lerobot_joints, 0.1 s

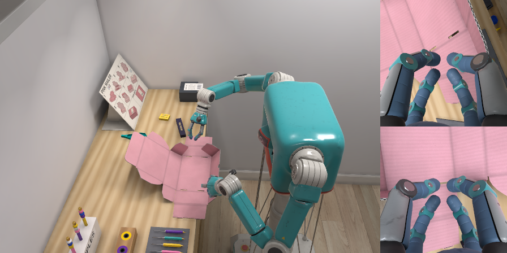R joints 30 55 -29 118 70 -70 102, 447 -213 976, 31 49 -82, 65 -73 -19, 17, tips 0 -15 124, 15 0 124, 0 15 123, -15 0 123. L joints 14 26 -26 132 43 -81 56, 374 95 961, 37 -61 -70, -92 -19 -33, 16, tips 0 15 123, 15 0 123, 0 -15 123, -15 0 123. Torso joints 514. Base. Camera 366 1164 2196, 5 -77 -64, -100 -3 -5
{"right_j1.pos": 29.8, "right_j2.pos": 55.1, "right_j3.pos": -29.3, "right_j4.pos": 118.2, "right_j5.pos": 69.8, "right_j6.pos": -70.1, "right_j7.pos": 101.8, "right_grip.pos": 13, "right_thumb_x.pos": 0.0, "right_thumb_y.pos": -15.2, "right_thumb_z.pos": 123.7, "right_index_x.pos": 14.6, "right_index_y.pos": 0.0, "right_index_z.pos": 123.6, "right_middle_x.pos": 0.0, "right_middle_y.pos": 14.9, "right_middle_z.pos": 123.0, "right_ring_x.pos": -15.1, "right_ring_y.pos": 0.0, "right_ring_z.pos": 122.8, "left_j1.pos": 13.6, "left_j2.pos": 26.1, "left_j3.pos": -25.6, "left_j4.pos": 131.9, "left_j5.pos": 42.6, "left_j6.pos": -80.8, "left_j7.pos": 55.8, "left_grip.pos": 13, "left_thumb_x.pos": 0.0, "left_thumb_y.pos": 14.7, "left_thumb_z.pos": 123.1, "left_index_x.pos": 14.5, "left_index_y.pos": 0.0, "left_index_z.pos": 122.6, "left_middle_x.pos": 0.0, "left_middle_y.pos": -15.2, "left_middle_z.pos": 123.0, "left_ring_x.pos": -14.9, "left_ring_y.pos": 0.0, "left_ring_z.pos": 123.4, "t1.pos": 514.1, "forward.pos": 0.0, "left.pos": 0.0, "turn_left.pos": 0.0}

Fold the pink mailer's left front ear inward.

{"right_j1.pos": 31.2, "right_j2.pos": 51.7, "right_j3.pos": -30.5, "right_j4.pos": 118.7, "right_j5.pos": 65.4, "right_j6.pos": -72.6, "right_j7.pos": 113.9, "right_grip.pos": 13, "right_thumb_x.pos": 0.0, "right_thumb_y.pos": -15.2, "right_thumb_z.pos": 123.7, "right_index_x.pos": 14.5, "right_index_y.pos": 0.0, "right_index_z.pos": 123.6, "right_middle_x.pos": 0.0, "right_middle_y.pos": 15.4, "right_middle_z.pos": 123.6, "right_ring_x.pos": -15.2, "right_ring_y.pos": 0.0, "right_ring_z.pos": 122.8, "left_j1.pos": 5.1, "left_j2.pos": 28.7, "left_j3.pos": -29.6, "left_j4.pos": 138.4, "left_j5.pos": 34.2, "left_j6.pos": -74.1, "left_j7.pos": 50.9, "left_grip.pos": 13, "left_thumb_x.pos": 0.0, "left_thumb_y.pos": 15.0, "left_thumb_z.pos": 122.5, "left_index_x.pos": 15.3, "left_index_y.pos": 0.0, "left_index_z.pos": 122.7, "left_middle_x.pos": 0.0, "left_middle_y.pos": -15.0, "left_middle_z.pos": 122.9, "left_ring_x.pos": -14.6, "left_ring_y.pos": 0.0, "left_ring_z.pos": 123.3, "t1.pos": 514.1, "forward.pos": 0.0, "left.pos": 0.0, "turn_left.pos": 0.0}
